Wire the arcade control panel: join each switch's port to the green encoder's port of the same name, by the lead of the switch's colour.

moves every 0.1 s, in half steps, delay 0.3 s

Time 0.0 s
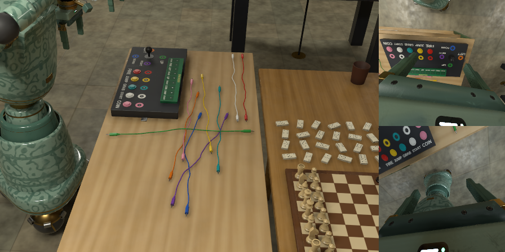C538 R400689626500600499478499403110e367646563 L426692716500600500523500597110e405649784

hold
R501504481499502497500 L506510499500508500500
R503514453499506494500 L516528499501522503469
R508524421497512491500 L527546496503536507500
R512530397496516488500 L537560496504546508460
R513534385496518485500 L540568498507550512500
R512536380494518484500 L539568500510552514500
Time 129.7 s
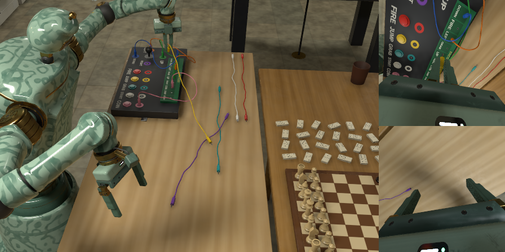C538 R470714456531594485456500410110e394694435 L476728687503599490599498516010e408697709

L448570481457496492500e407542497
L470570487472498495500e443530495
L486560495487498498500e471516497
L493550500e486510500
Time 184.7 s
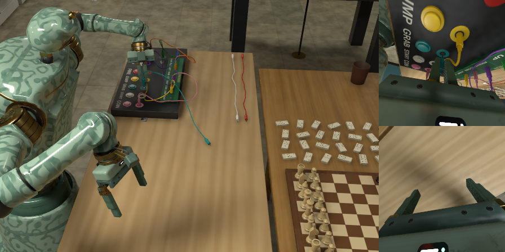C538 R469714456531594485456500410110e393693435 L456755664511586450598500521010e380708710

hold
L500502500
hold
hold
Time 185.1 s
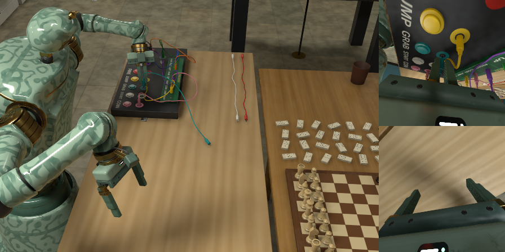C538 R469714456531594485456500410110e393693435 L456756664511586450598500521010e380708710

L500510500
L500518500
L500524500
L500526500
L500526500
hold
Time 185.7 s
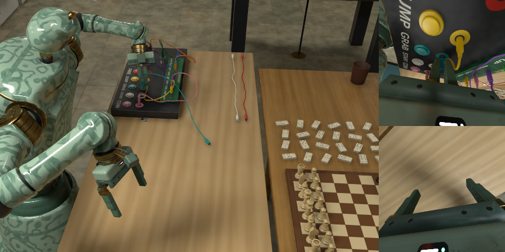C538 R469714456531594485456500410110e393693435 L456757664511586449598500521010e380708710

hold
L500506500
L500496500
L500494500
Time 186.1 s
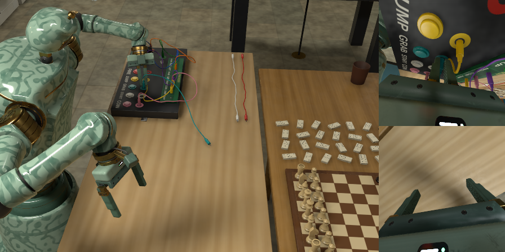C538 R469714456531594485456500410110e393693435 L456759664511585449598500521010e380708710

hold
hold
hold
L498498499
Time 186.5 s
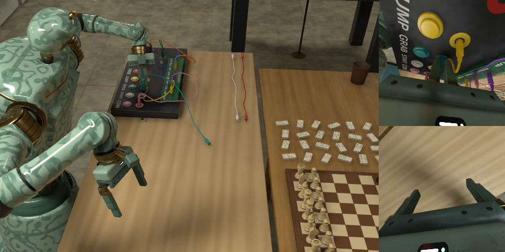C538 R470714456531594485456500410110e393693435 L456759664510586450598500521010e380707710

hold
hold
hold
hold
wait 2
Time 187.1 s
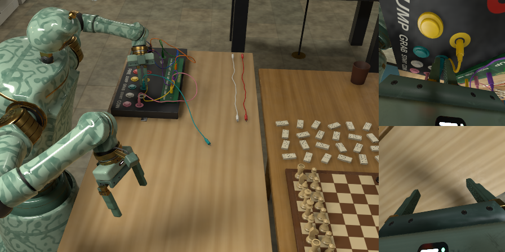C538 R470714456531594485456500410110e393693435 L456759664511586450598500521010e380707710

hold
L498498499500500500510
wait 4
L499488509
L496466519
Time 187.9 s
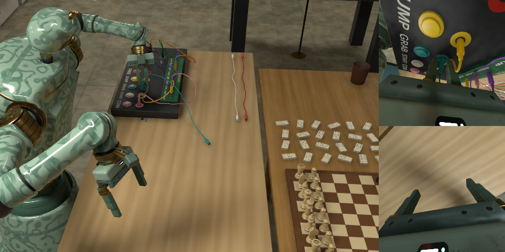C538 R469714456531594485456500410110e393693435 L455758664511586450598500521020e380707710

L498448521503490502500
L501438516508478503537
L507436507511464505500
L510440500513452506500
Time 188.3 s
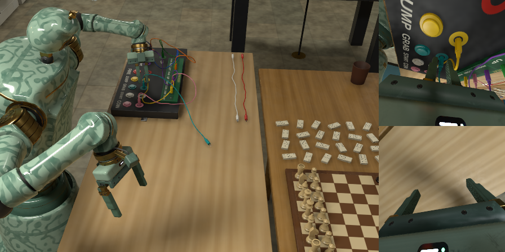C538 R470714456531594485456500410110e393693435 L455755666511586450598500521020e379707710

L516446491511446505500e516490501
L520452485508442506500e527492504
L526462476507442507500
L531472468508442510500
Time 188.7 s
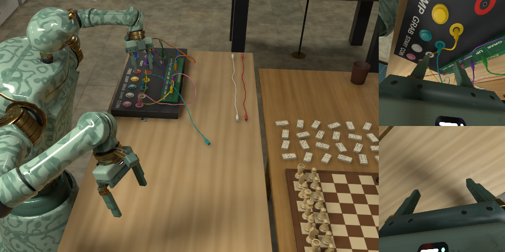C538 R469714456531594485456500410110e393693435 L457740667521591463587500550057e379704710

L533484462507442512500
L537492457505442513500
L538498455504442515500
L538500455503444517500
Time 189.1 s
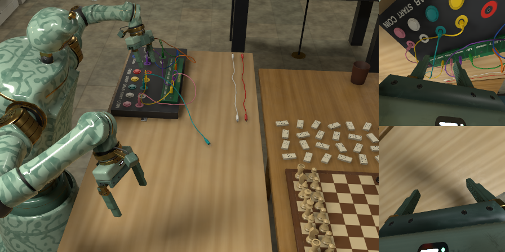C538 R469714456531594485456500410110e393693435 L462733663528594479561500579057e388701711

L536500454503444517500e604476469
L535500452502444518500e596470462
L535498449499444519500e592474454
L535500449496444519500e583476450
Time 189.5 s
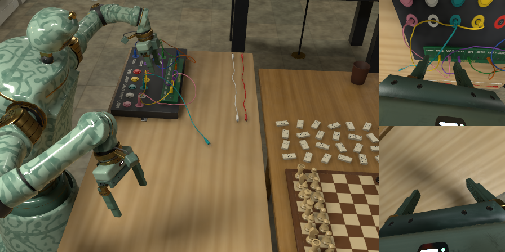C538 R470714456531594485456500410110e393693435 L471732653523597494523501597057e411698708

L536500447494444520500
L537498443491446520500
L538498441488446521500
L539498439486448520500
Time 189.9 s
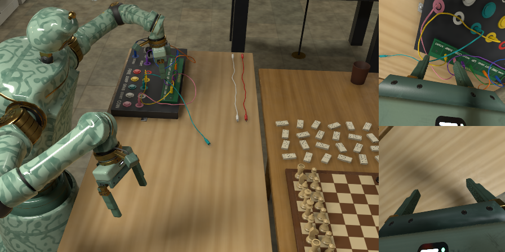C538 R470714456531594485456500410110e393693435 L479732642508600502480500598057e432692698

L540498438484448520500
L542496434481448521500
L546496432478450519500
L547496431474450516500
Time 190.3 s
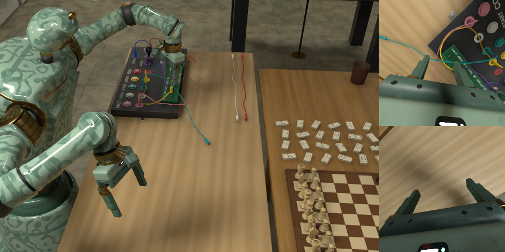C538 R470714456531594485456500410110e393693435 L488732629492600494442500582057e445687687

L549496429470450516500
L551496428467452513500
L554498428464454510500
L555502426461454507500
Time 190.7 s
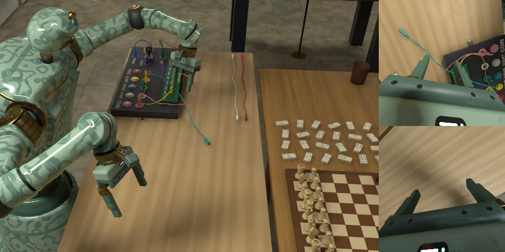C538 R470714456531594485456500410110e393693435 L498732614483595474415499553057e453687676

L554518428457458507500
L551538436453464504500
L543554452452464499500
L531566468455460496500
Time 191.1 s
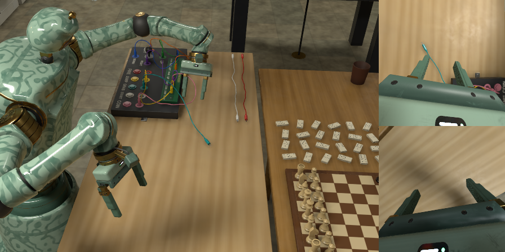C538 R470714456531594485456500410110e393693435 L509732598488583446402500520057e458692671

L520572485463458494500
L515578496473458494500
L510570500485470494500
L504558501493486495500
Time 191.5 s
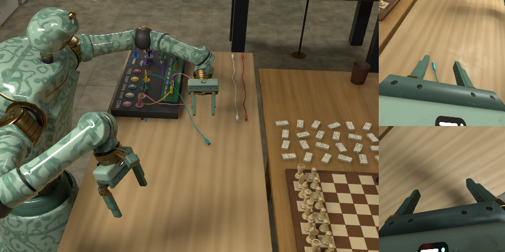C538 R470714456531594485456500410110e393693435 L519743586506561421400499492057e457709672

L502536501
L499514502
hold
hold
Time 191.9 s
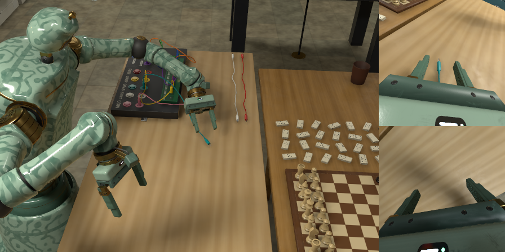C538 R470714456531594485456500410110e393693435 L521760585525550417404500471057e452721676

hold
Le504486501
L498498499e509470501
Le510464500
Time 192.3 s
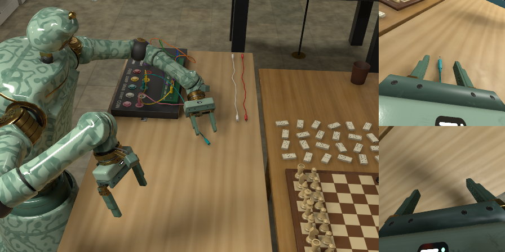C538 R470714456531594485456500410110e393693435 L521760585525549417404500471057e452722676

Le509464497
Le509466497
hold
L500500500
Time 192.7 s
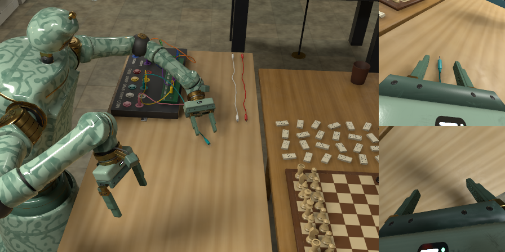C538 R470714456531594485456500410110e393693435 L521760585525549417404500471057e453716676

hold
hold
hold
L500500500500500500466
